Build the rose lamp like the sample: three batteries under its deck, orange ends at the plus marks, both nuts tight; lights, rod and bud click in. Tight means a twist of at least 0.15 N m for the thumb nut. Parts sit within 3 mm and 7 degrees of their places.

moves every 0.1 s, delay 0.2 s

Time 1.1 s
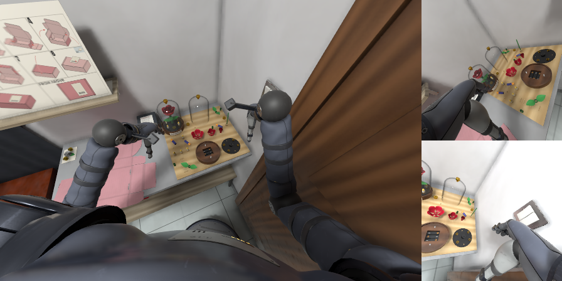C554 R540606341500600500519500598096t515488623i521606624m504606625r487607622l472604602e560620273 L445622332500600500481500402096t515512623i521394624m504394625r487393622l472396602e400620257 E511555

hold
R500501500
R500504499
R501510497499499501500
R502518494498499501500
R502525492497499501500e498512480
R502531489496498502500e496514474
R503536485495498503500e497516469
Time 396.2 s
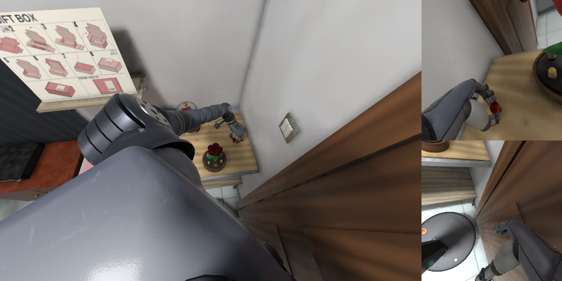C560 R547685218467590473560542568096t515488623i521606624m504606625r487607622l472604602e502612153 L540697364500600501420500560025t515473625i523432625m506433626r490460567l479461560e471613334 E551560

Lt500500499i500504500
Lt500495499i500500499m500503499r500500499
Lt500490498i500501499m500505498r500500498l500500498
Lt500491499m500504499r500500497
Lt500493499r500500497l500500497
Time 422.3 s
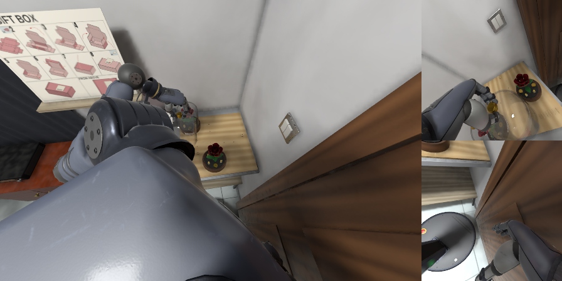C560 R547685218467590473560542568096t515488623i521606624m504606625r487607622l472604602e502612153 L471618347499600501403500475014t515470624i523441625m507441625r490457556l478458551e404601286 E551560

L538483483500516500500
L538484483500516500500
L538487483500516499500
L537490483500516499500
L532497485500514500500
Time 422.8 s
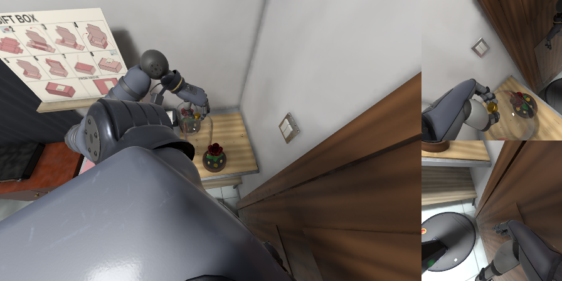C560 R547685218467590473560542568096t515488623i521606624m504606625r487607622l472604602e502612153 L491608337499600500400499506014t515470624i523441625m507441625r490457556l478458551e406595308 E551560

L527504488499512500500
L517511492499509499500
L508516496500506499500
L502514499500503499500
L500510500
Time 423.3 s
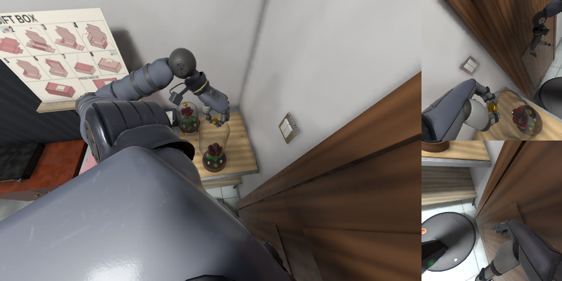C560 R547685218467590473560542568096t515488623i521606624m504606625r487607622l472604602e502612153 L506609330499600500405499531014t515470624i523441625m507441625r490457556l478458551e411586327 E551560

L500505500
hold
hold
hold
hold
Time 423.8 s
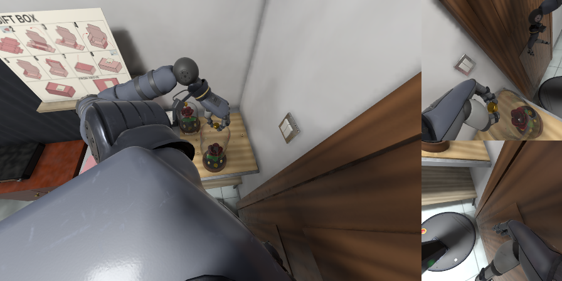C560 R547685218467590473560542568096t515488623i521606624m504606625r487607622l472604602e502612153 L507614330500600500406500534014t515470624i523441625m507441625r490457556l478458551e411587326 E551560

hold
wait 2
Li500506498m499509496
hold
hold
L501506500
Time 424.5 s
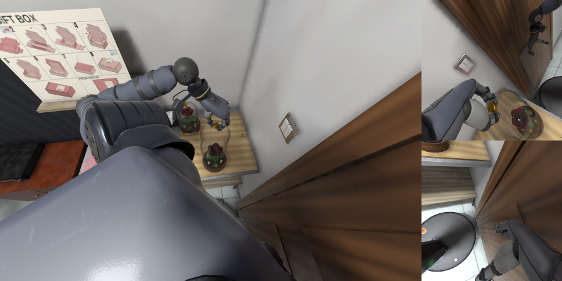C560 R547685218467590473560542568096t515488623i521606624m504606625r487607622l472604602e502612153 L507614330500600500406500533014t515470624i524441625m506441625r490457556l478458551e411587326 E551560

L502514500
L503522500
L503527500
L502532500
L502534500
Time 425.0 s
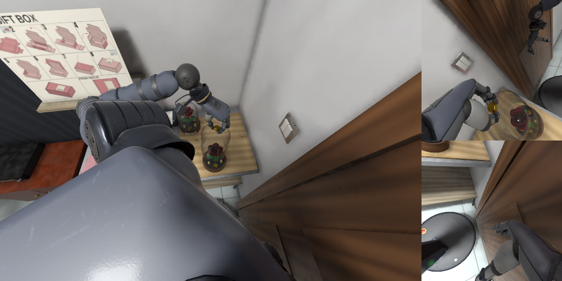C560 R547685218467590473560542568096t515488623i521606624m504606625r487607622l472604602e502612153 L508620330500600500406500534014t515470624i525442625m506441625r490457556l478458551e411588325 E551560

L503535500
L503534500
L501530500
L500524500
L500517499
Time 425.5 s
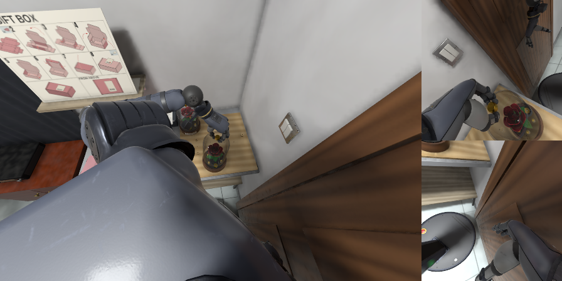C560 R547685218467590473560542568096t515488623i521606624m504606625r487607622l472604602e502612153 L510639330500600500406500533014t515470624i525442625m506441625r490457556l478458551e412593322 E551560

L500511499
L500505500
L500501500
hold
hold
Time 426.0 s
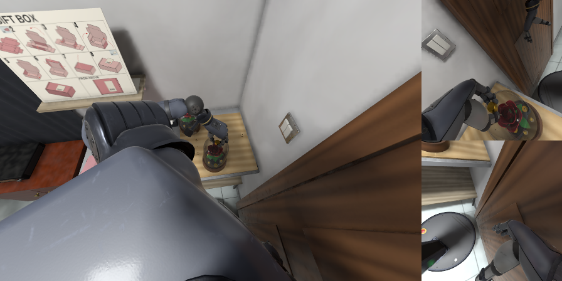C560 R547685218467590473560542568096t515488623i521606624m504606625r487607622l472604602e502612153 L510648330500600500406500533014t515470624i525442625m506441625r490457556l478458551e412596319 E551560

L500500500
L500502500
L500502500
L500502499
L500502499
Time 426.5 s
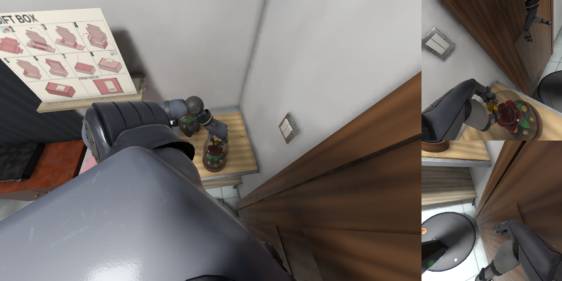C560 R547685218467590473560542568096t515488623i521606624m504606625r487607622l472604602e502612153 L510649330500600500406500533014t515470624i525442625m506441625r490457556l478458551e412596319 E551560

L500502500
L500503500
L500504500
hold
hold
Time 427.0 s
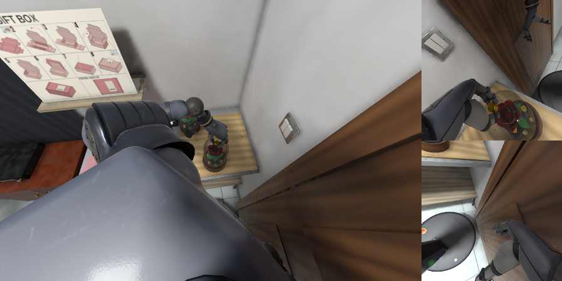C560 R547685218467590473560542568096t515488623i521606624m504606625r487607622l472604602e502612153 L510649330500600500406500533014t515471624i525442625m506442625r490457556l478458551e413596319 E551560

hold
L501500501
L501496501
L501490501
L500484500
L500478499
L500474499
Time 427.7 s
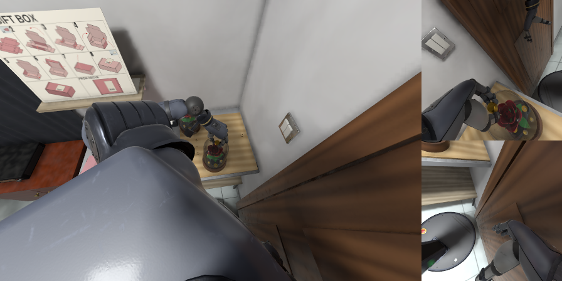C560 R547685218467590473560542568096t515488623i521606624m504606625r487607622l472604602e502612152 L510648330500600500406500533014t515471624i525442625m506442625r490457556l478458551e412595319 E551560

L500470500
L500467500
L500465500
L500465500
L500469499
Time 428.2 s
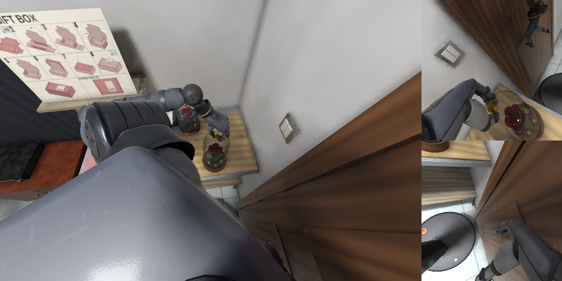C560 R547685218467590473560542568096t515488623i521606624m504606625r487607622l472604602e502612153 L510633330500600500406500533014t515471624i525442625m506442625r490457556l478458551e411590323 E551560

L500473499
L500478500
L501482500
L500487500
L500490500
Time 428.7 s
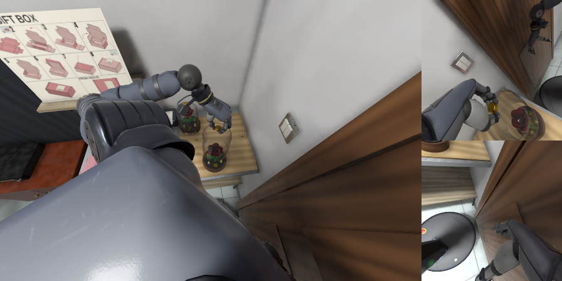C560 R547685218467590473560542568096t515488623i521606624m504606625r487607622l472604602e502612153 L509618330500600500406500533014t515471624i525442625m506442625r490457556l478458551e412586328 E551560

hold
hold
hold
hold
hold
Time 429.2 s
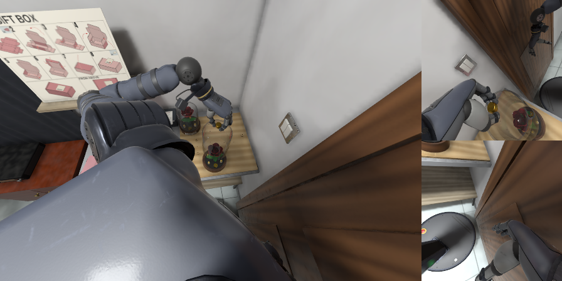C560 R547685218467590473560542568096t515488623i521606624m504606625r487607622l472604602e502612153 L510614330500600500406500533014t515471624i525442625m506442625r490457556l478458551e412585329 E551560

L500499500
Lt502485496i498506498
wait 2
L500506499
L500514499
L500522499
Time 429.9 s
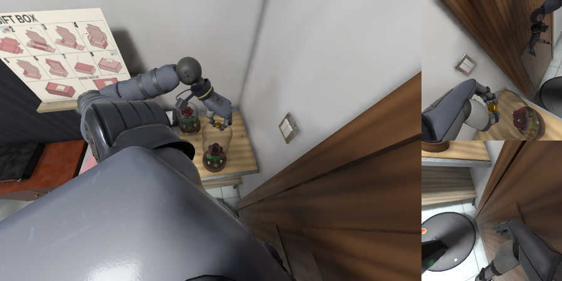C560 R547685218467590473560542568096t515488623i521606624m504606625r487607622l472604602e502612153 L510614330500600500406500533014t516471624i524442625m506442625r490457556l478458551e412585329 E551560

L500528499
L500532498
L500534498
L500535499
L499534499
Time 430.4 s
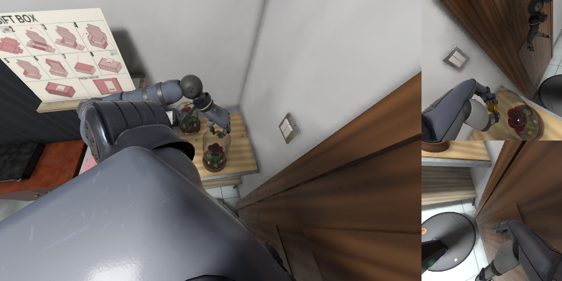C560 R547685218467590473560542568096t515488623i521606624m504606625r487607622l472604602e502612153 L510629330500600500406500533014t516471624i524442625m506442625r490457556l478458551e411588325 E551560

L500530499
L500525499t500485496
L500518500
L500511500
L500504500
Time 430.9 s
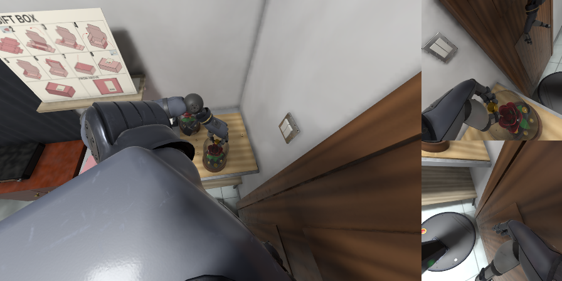C560 R547685218467590473560542568096t515488623i521606624m504606625r487607622l472604602e502612153 L509646329500600500406500533014t515471624i524442625m506442625r490457556l478458551e412594320 E551560

L500500500
hold
hold
L500501500
L500502500
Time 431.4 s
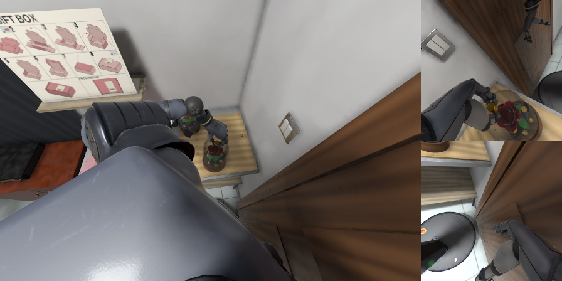C560 R547685218467590473560542568096t515488623i521606624m504606625r487607622l472604602e502612153 L509648330500600500406500533014t515471624i524442625m506442625r490457556l478458551e412595320 E551560

L500502500
L500502499
L500503499
L500503500
L500503500
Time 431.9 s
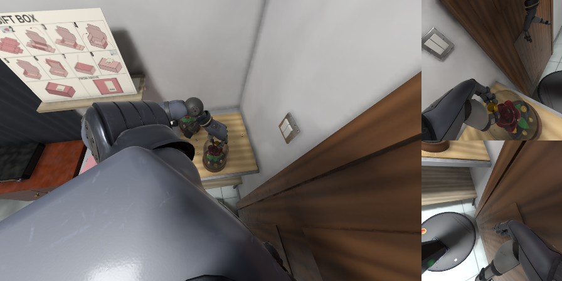C560 R547685218467590473560542568096t515488623i521606624m504606625r487607622l472604602e502612153 L509649329500600500406500533014t515471624i524442625m506442625r490457556l478458551e412595319 E551560

L500503499
hold
L500503498
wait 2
L500500499
L500496499
L500490499
L500484499
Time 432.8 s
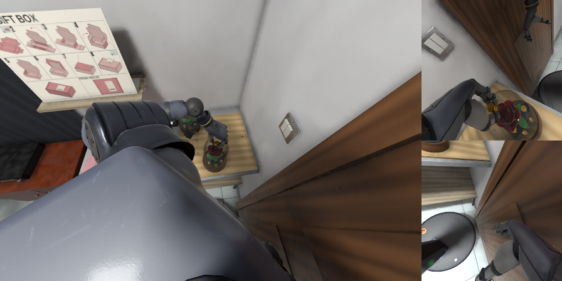C560 R547685218467590473560542568096t515488623i521606624m504606625r487607622l472604602e502612153 L510649330500600500406500533014t515471624i524442625m506442625r490457556l478458551e412595319 E551560

L500479500
L500474499
L500469500
L501466500
L500465500
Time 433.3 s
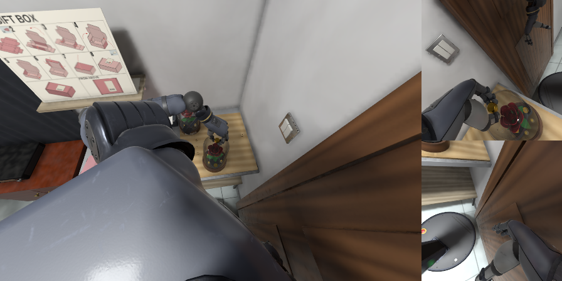C560 R547685218467590473560542568096t515488623i521606624m504606625r487607622l472604602e502612153 L509641330500600500406500533014t515471624i524442625m506442625r490457556l478458551e411592322 E551560

L500466499
L500469499
L500473500
L500478500
L500482500
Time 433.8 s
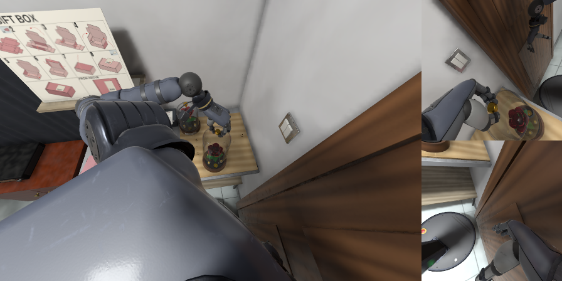C560 R547685218467590473560542568096t515488623i521606624m504606625r487607622l472604602e502612153 L509623329500600500406500533014t515471624i524442625m506442625r490457556l478458551e411587326 E551560

L500486500
L500490500
hold
hold
Lt499485495i499505498
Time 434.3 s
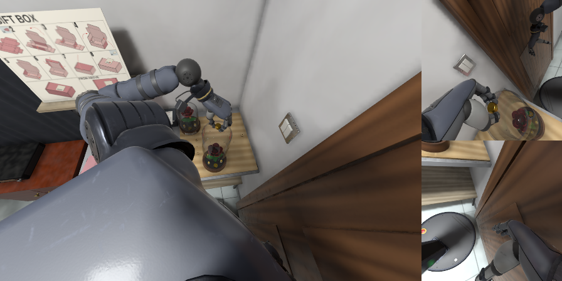C560 R547685218467590473560542568096t515488623i521606624m504606625r487607622l472604602e502612153 L509614329500600500406500533014t515471624i524442625m506442625r490457556l478458551e412584329 E551560

hold
hold
hold
hold
L500506500
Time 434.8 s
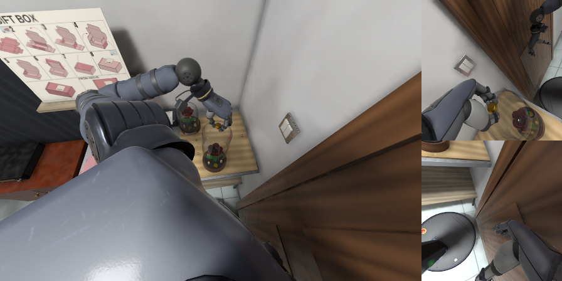C560 R547685218467590473560542568096t515488623i521606624m504606625r487607622l472604602e502612153 L509614329500600500406500533014t514471624i524442625m506442625r490457556l478458551e412584329 E551560

L499514500
L499522499
L499528500
L499532500
L499535500
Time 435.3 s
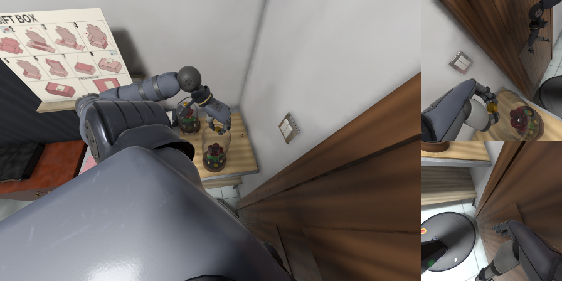C560 R547685218467590473560542568096t515488623i521606624m504606625r487607622l472604602e502612153 L509621329500600500406500534014t514471624i524442625m506442625r490457556l478458551e411586327 E551560

L499536500
L499534500t501485496
L500530499
L500525499
L500518500
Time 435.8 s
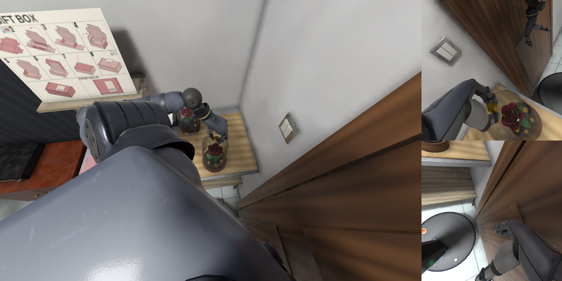C560 R547685218467590473560542568096t515488623i521606624m504606625r487607622l472604602e502612153 L508641330500600500406500533014t514471624i524442625m506442625r490457556l478458551e410591321 E551560

L500511500
L500504500
L500501499
hold
hold
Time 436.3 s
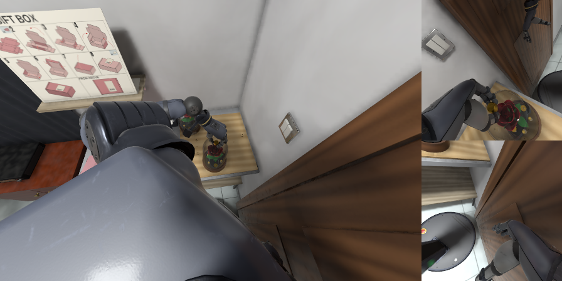C560 R547685218467590473560542568096t515488623i521606624m504606625r487607622l472604602e502612153 L508648330500600500406500533014t514471624i524442625m506442625r490457556l478458551e411594319 E551560

L500500500
L500501500
L500502500
L500503500
L500503500
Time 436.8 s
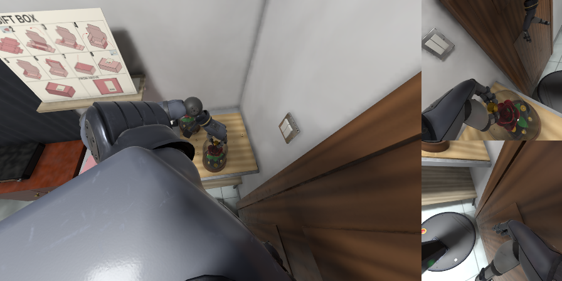C560 R547685218467590473560542568096t515488623i521606624m504606625r487607622l472604602e502612153 L508649330500600500406500533014t514471624i524442625m506442625r490457556l478458551e411594319 E551560

L500502500
L500502499
L500503499
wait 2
L500500500
L500496500
L500490499
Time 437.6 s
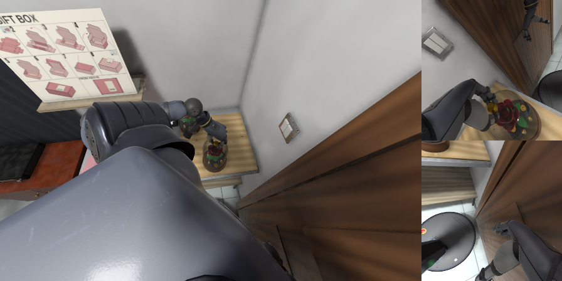C560 R547685218467590473560542568096t515488623i521606624m504606625r487607622l472604602e502612153 L509650330500600500406500533014t514471624i524442625m506442625r490457556l478458551e411595319 E551560

L500483499
L500478499
L500474500e498494504
L500470500
L500466500
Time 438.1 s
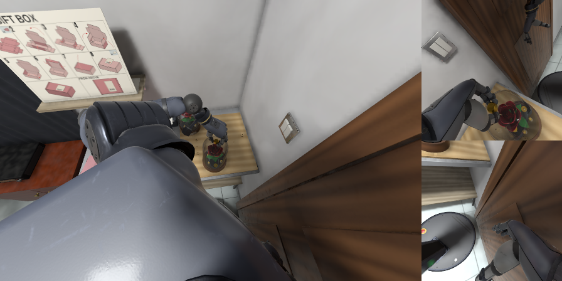C560 R547685218467590473560542568096t515488623i521606624m504606625r487607622l472604602e502612153 L509644330500600500406500533014t514471624i524442625m506442625r490457556l478458551e411592320 E551560

L500464500
L500465500
L500469499
L500473500
L501477500t502485496m500509496
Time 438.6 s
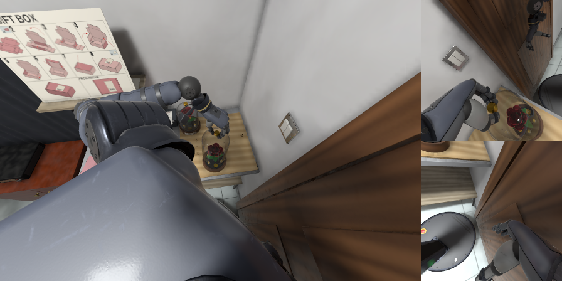C560 R547685218467590473560542568096t515488623i521606624m504606625r487607622l472604602e502612153 L508626330500600500406500533014t514471624i524442625m506442625r490457556l478458551e410588324 E551560

L501482500
L500487500
L500490500
hold
hold
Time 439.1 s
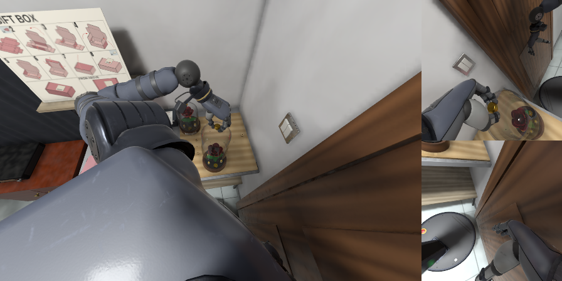C560 R547685218467590473560542568096t515488623i521606624m504606625r487607622l472604602e502612153 L508615330500600500406500533014t515471624i524442625m506442625r490457556l478458551e411585328 E551560

hold
hold
hold
hold
hold
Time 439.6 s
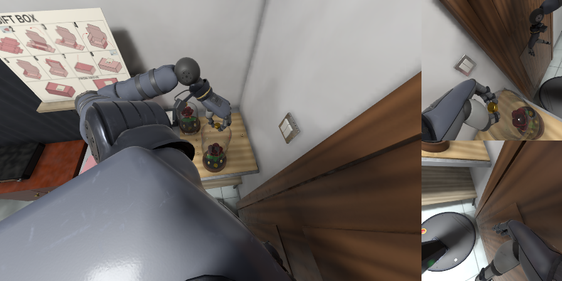C560 R547685218467590473560542568096t515488623i521606624m504606625r487607622l472604602e502612153 L509614330500600500406500533014t516471624i524442625m506442625r490457556l478458551e411585328 E551560

L500506499
L499514500
L499522500
L500528500
L499533500
L499534500
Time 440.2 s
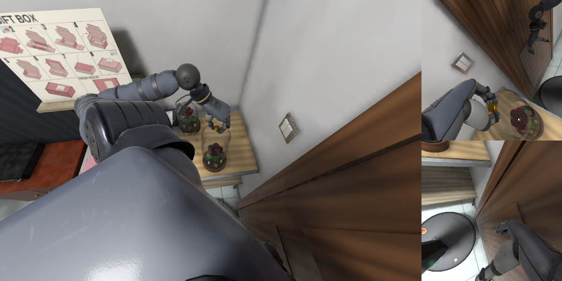C560 R547685218467590473560542568096t515488623i521606624m504606625r487607622l472604602e502612153 L508619330500600500406500533014t516471624i524442625m506442625r490457556l478458551e411586326 E551560

L500535500
L500534500
L500530500
L500525500
L500518500
